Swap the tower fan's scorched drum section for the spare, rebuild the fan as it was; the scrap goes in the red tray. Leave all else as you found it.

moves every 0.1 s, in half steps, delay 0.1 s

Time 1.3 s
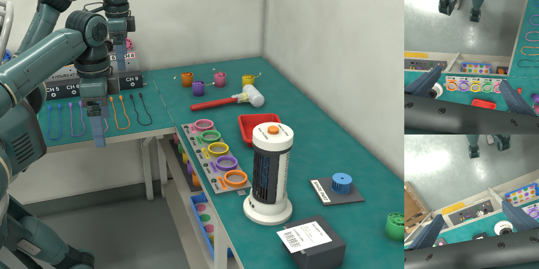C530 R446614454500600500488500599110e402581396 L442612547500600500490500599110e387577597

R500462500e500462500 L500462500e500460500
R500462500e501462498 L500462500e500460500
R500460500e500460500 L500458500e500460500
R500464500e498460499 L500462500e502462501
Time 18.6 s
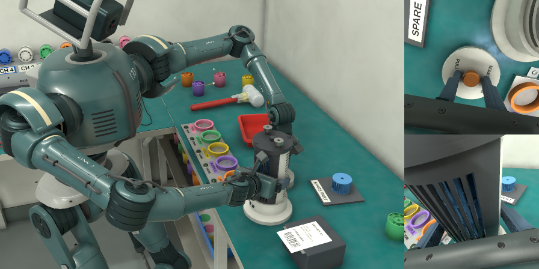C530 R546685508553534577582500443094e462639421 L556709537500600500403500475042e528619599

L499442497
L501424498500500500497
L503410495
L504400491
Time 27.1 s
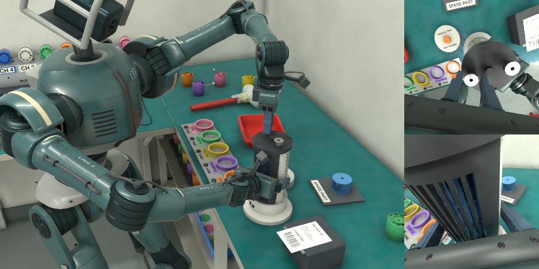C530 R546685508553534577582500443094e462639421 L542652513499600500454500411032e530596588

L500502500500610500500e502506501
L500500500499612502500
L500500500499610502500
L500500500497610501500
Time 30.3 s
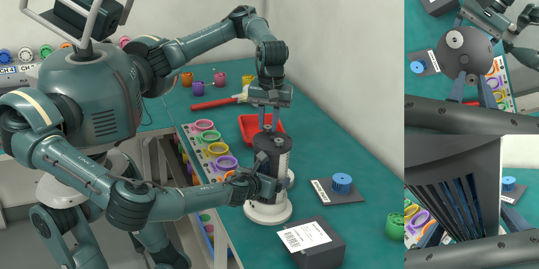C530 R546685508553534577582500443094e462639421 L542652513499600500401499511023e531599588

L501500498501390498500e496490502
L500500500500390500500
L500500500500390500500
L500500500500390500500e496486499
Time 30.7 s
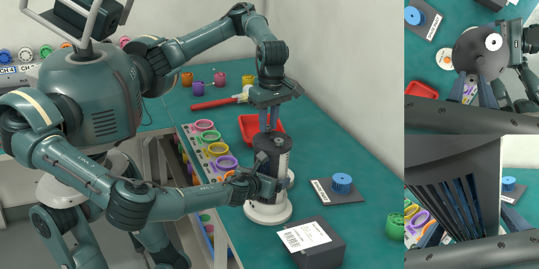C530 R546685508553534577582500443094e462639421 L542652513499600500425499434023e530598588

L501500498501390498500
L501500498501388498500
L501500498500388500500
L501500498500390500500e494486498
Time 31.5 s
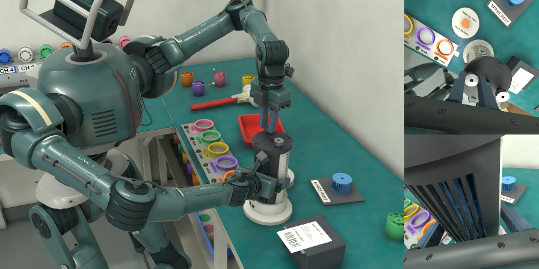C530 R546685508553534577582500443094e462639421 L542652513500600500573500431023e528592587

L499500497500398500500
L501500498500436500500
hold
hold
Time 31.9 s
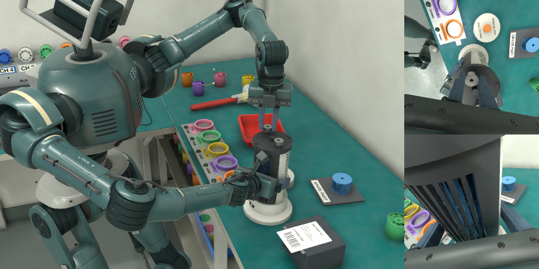C530 R546685508553534577582500443094e462639421 L542652513500600501599500484023e528590587

hold
L499500497497546501509e500500500
L501500498497592501500
L500500500500610500500
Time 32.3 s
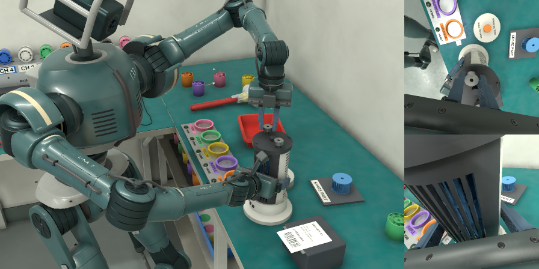C530 R546685508553534577582500443094e462639421 L542652513500600500593500462032e528591587

L500500500500610500500
L500500500500610500500
L500500500499610502500e502508501
L500500500499610502500
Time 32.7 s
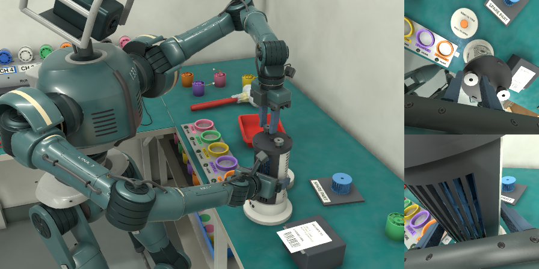C530 R546685508553534577582500443094e462639421 L542652513500600500534500406032e529594587

L500500500498610499500
L500500500498610499500
L500500500500610500500e503506499
L502500501500610500500
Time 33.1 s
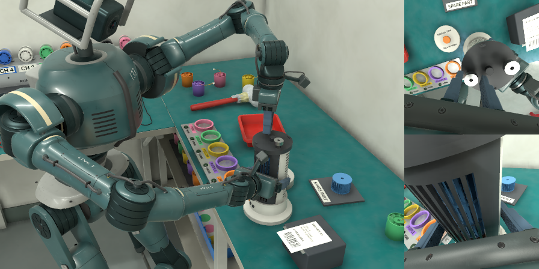C530 R546685508553534577582500443094e462639421 L542652513500600500454500411032e530597588

L500500500500610500500
L500502500499610502500
L500500500499612502500e503506499
L500500500500610500500
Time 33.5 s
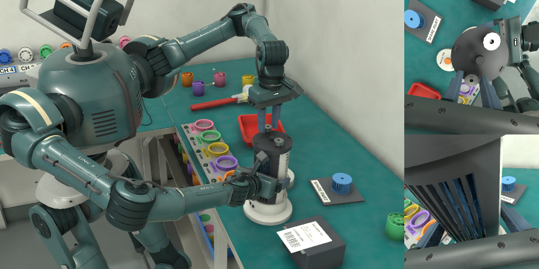C530 R546685508553534577582500443094e462639421 L542652513499600500403499474032e531599588

L500500500500610500500
L500500500499610502500
L500500500499610502500e502508501
L500500500500612500500
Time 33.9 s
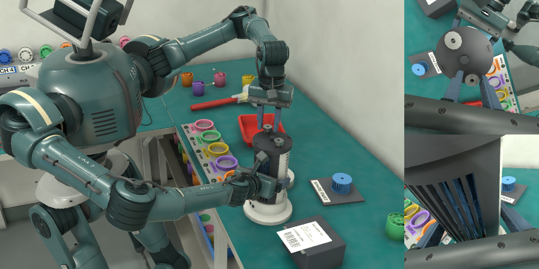C530 R546685508553534578582500443094e462639421 L542652513499600500416499553032e531601588

L500500500500612500500
L500500500499610502500e501504503
L500500500499610502500
L500500500500610500500
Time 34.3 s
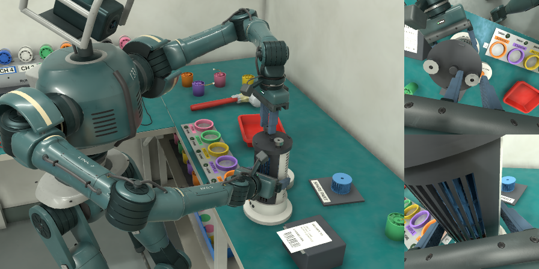C530 R546685508553534578582500443094e462639421 L542652513499600500483500599032e532602588

L500500500500610500500
L500500500499610502500e501504498
L500500500499610502500
L500500500500610500500
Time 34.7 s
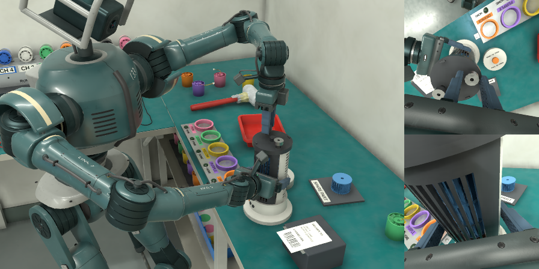C530 R546685508553534578582500443094e462639421 L542652513499600500561500579032e532604587

L500500500500596500489
L500500500500520500500e499498502
L500500500500436500500
L502500501500396500500
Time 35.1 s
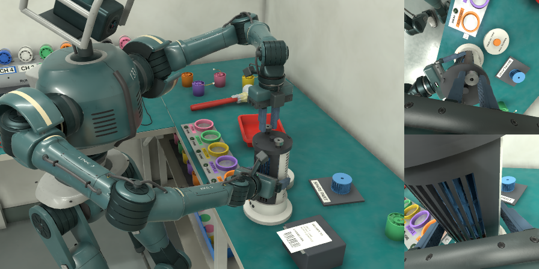C530 R546685508553534578582500443094e462639421 L542652513500600500585500552025e532604587

L500500500500390500500e497490501
L500500500501390498500
L500500500501388498500
L500500500500388500500e497492501
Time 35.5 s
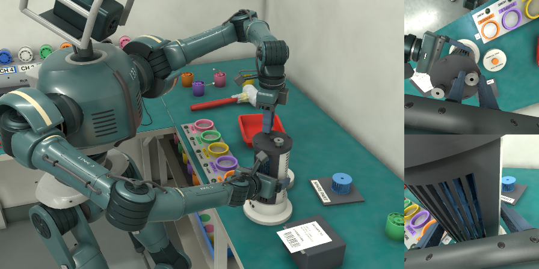C530 R546685508553534578582500443094e462639421 L542652513500600500520500598024e532603588

L500500500500390500500
L498500499500392500500
L498500499500390500500e497490501
L499500497500390500500
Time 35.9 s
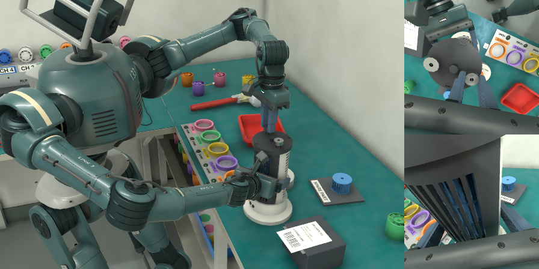C530 R546685508553534578582500443094e462639421 L542652513499600500441500581023e531601588

L499500497501388498500
L499500497501388498500e497488498
L499500497500390500500
L501500498500390500500
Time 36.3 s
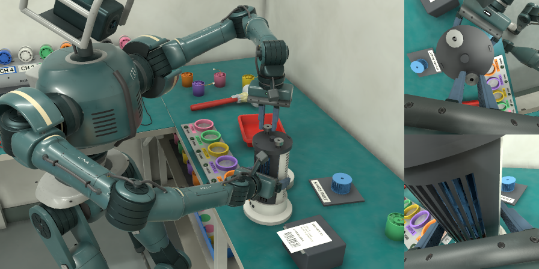C530 R546685508553534578582500443094e462639421 L542652513500600500401500511023e531599588

L502500497500388500500e498490499
L502500497500388500500
L502500497501390498500
L502500497501390498500e496488499
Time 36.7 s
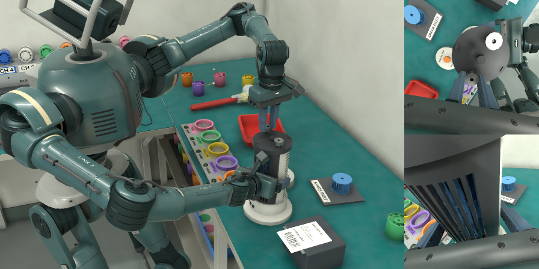C530 R546685508553534577582500443094e462639421 L542652513499600500425499434023e530597588

L502500497499390497500
L502500497499388497500
L502500497501390498500e496486499
L503500499500390500500
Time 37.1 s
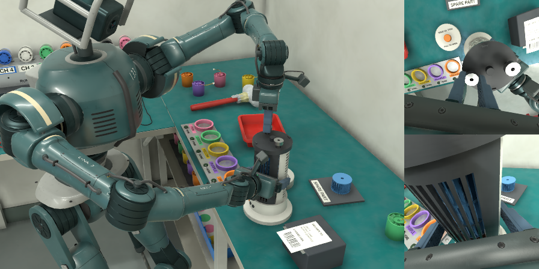C530 R546685508553534578582500443094e462639421 L542652513500600500498500400023e529595587

L503500499500388500500
L503500499501388498500e495484497
L503500499501388498500
L501500498501390498500
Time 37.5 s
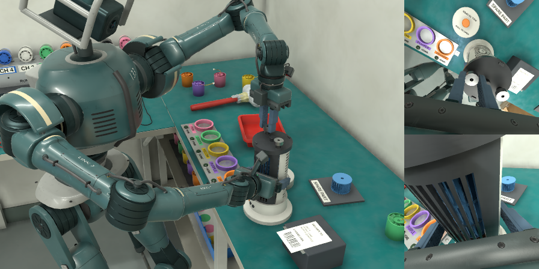C530 R546685508553534578582500443094e462639421 L542652513500600500573500431023e528592587

L501500498501398498500e494484498
L501500498500436500500
L501500498500476500500
hold
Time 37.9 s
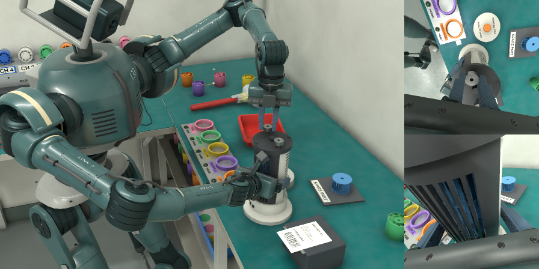C530 R546685508553534578582500443094e462639421 L542652513500600500599500484023e528590587

hold
hold
L501500498500546500509
L501500498500592500500
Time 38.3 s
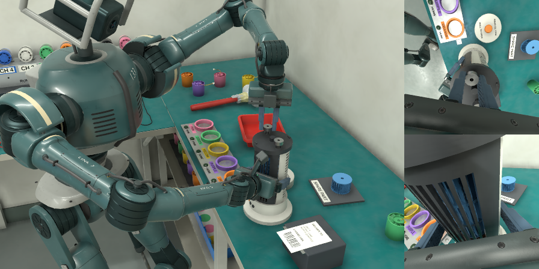C530 R546685508553534578582500443094e462639421 L542652513500600500596500472028e528590587

L502500501500612500500e505512503
L501500503499612502500
L499500502499610502500
L500500500498610499500
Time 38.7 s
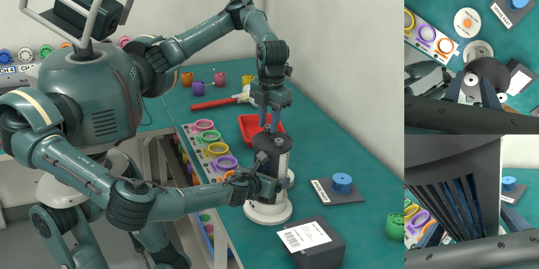C530 R546685508553534578582500443094e462639421 L542652513499600500544500410032e529594587

L500500500498610499500e502508501
L500500500499610502500
L500500500499610502500
L500502500500610500500
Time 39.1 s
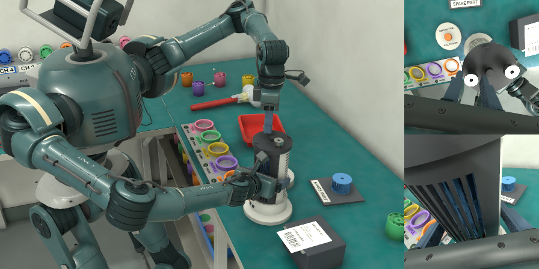C530 R546685508553534578582500443094e462639421 L542652513499600500463499407032e530596588

L500500500500610500500e503506499
L500500500500610500500
L500500500497610501500
L500500500499610502500e503508499
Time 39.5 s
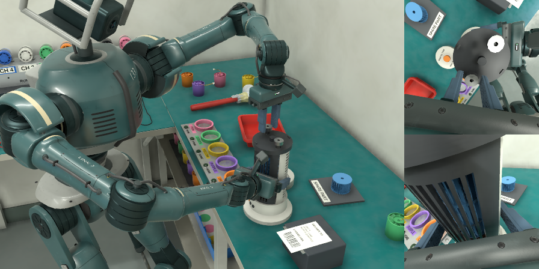C530 R546685508553534578582500443094e462639421 L542652513499600500407499464032e531599588

L500500500500612500500
L500500500500610500500
L499500502499610502500e502508501
L500500500499610502500
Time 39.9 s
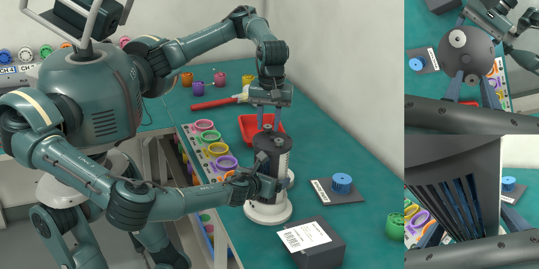C530 R546685508553534578582500443094e462639421 L542652513499600500411499545032e531600588

L500500500500610500500
L500500500500610500500e502506501
L500500500499610502500
L500500500499610502500
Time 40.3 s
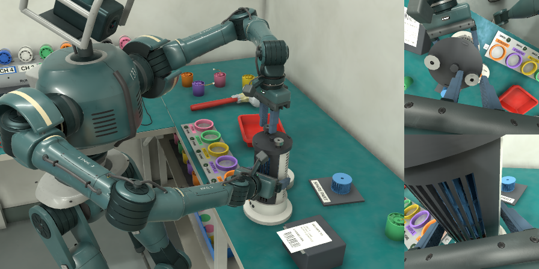C530 R546685508553534578582500443094e462639421 L542652513500600500473499596032e532602588

L500500500499610502500e502506501
L500500500500612500500
L500500500500612500500
L500502500499610502500
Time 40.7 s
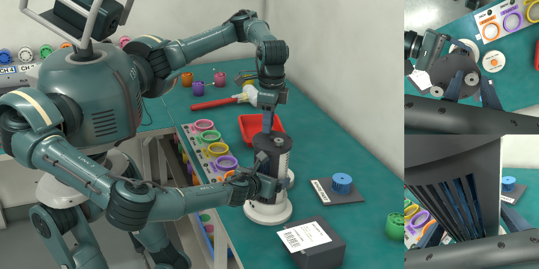C530 R546685508553534578582500443094e462639421 L542652513500600501553500585032e532604587

L500500500499610502500e501504503
L500500500500594500489
L500500500500518500500
L500500500500436500500
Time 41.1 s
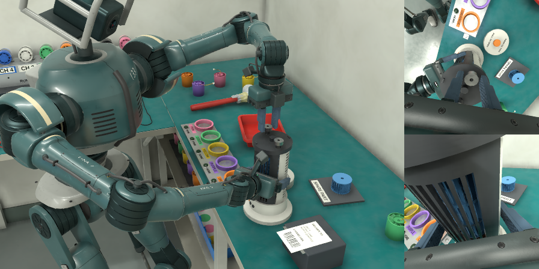C530 R546685508553534578582500443094e462639421 L542652513500600500589500546024e533605587

L500500500501398498500e497490501
L500500500501388498500
L500500500500388500500
L500500500500388500500e497490501
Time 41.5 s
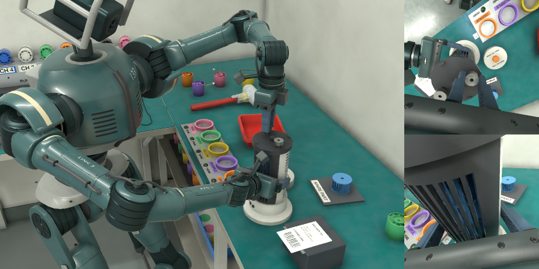C530 R546685508553534578582500443094e462639421 L542652513499600500530500596023e532604588

L500500500501390498500
L501500498501390498500
L501500498500390500500e497490501
L501500498500388500500
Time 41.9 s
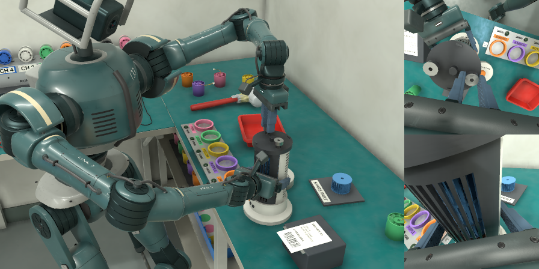C530 R546685508553534578582500443094e462639421 L542652513499600500450499587023e532601588

L501500498501388498500
L501500498501390498500
L501500498500390500500e496488499
L501500498500388500500
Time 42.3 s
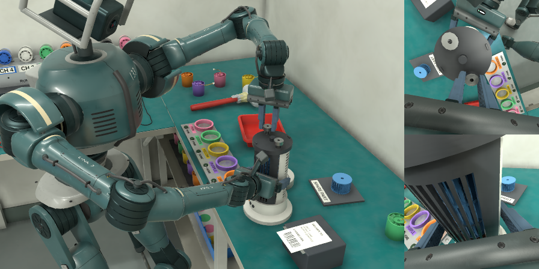C530 R546685508553534578582500443094e462639421 L542652513499600500402499521023e531600588

L501500498501388498500
L501500498501388498500
L501500498501390498500e496486499
L501500498501388498500
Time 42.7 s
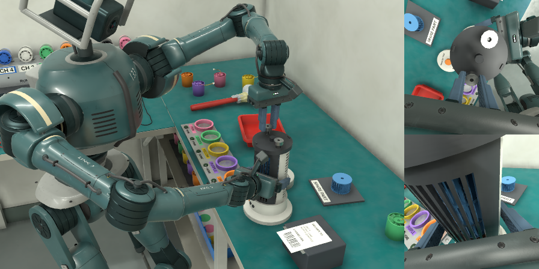C530 R546685508553534578582500443094e462639421 L542652513499600500419499442023e530598588

L501500498501390498500
L501500498500390500500e497488498
L501500498501390498500
L501500498501390498500
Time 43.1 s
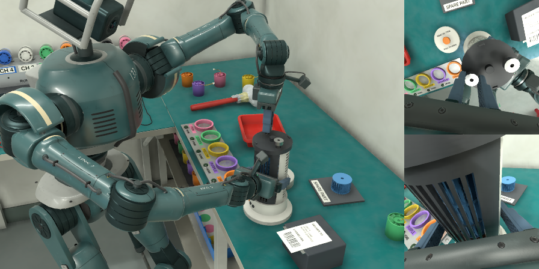C530 R546685508553534578582500443094e462639421 L542652513499600500488500401023e530595587

L501498498501388498500e496486499
L501498498501388498500
L501498498501390498500
L501498498500390500500e494486498
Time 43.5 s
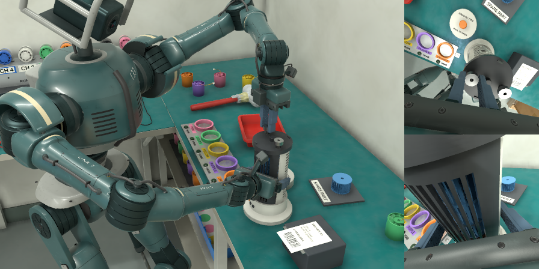C530 R546685508553534578582500443094e462639421 L542652513500600500565501424023e529593587

L501498498500390500500
L501498498501396498500
L501498498501436498500
L501500498500478500500
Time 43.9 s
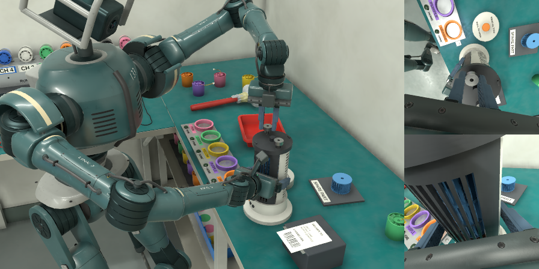C530 R546685508553534578582500443094e462639421 L542652513500600500598500483023e528591587

hold
hold
L501500498498544499509
L501500498498590499500e502506501
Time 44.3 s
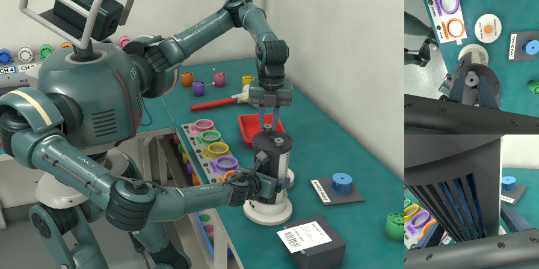C530 R546685508553534578582500443094e462639421 L542652513500600500596500473028e528591587

L500500500500608500500
L499498502500606500500
L499500502499606502500
L500502500499606502500
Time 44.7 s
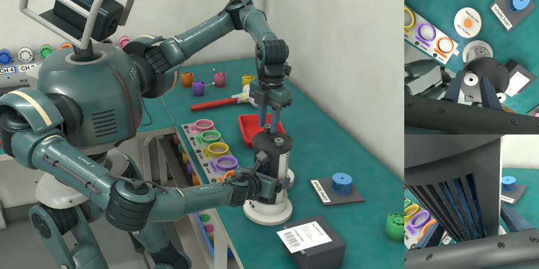C530 R546685508553534578582500443094e462639421 L542652513500600500547500412032e529594588

L500500500500606500500e503506499
L500500500500606500500
L500500500500606500500
L502500501500606500500
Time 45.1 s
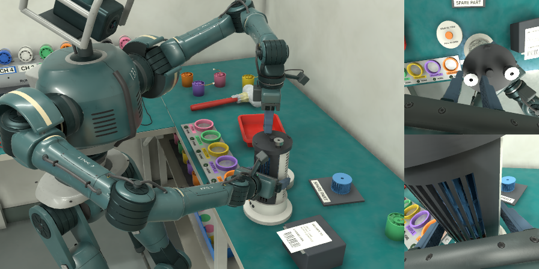C530 R546685508553534578582500443094e462639421 L542652513500600500470500405032e530596587

L500500500499606502500e502508504
L500500500499606502500
L500500500498606499500
L500500500498606499500e502508501
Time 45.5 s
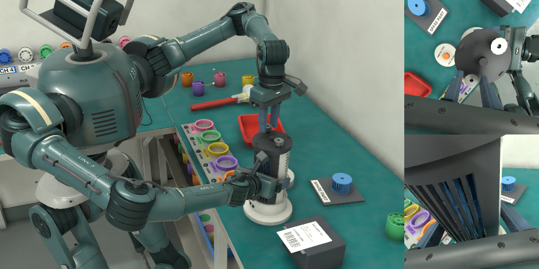C530 R546685508553534578582500443094e462639421 L542651513500600500411500455032e531598588

L500500500499606502500
L500500500499606502500
L500502500500606500500e503506499
L500500500500606500500
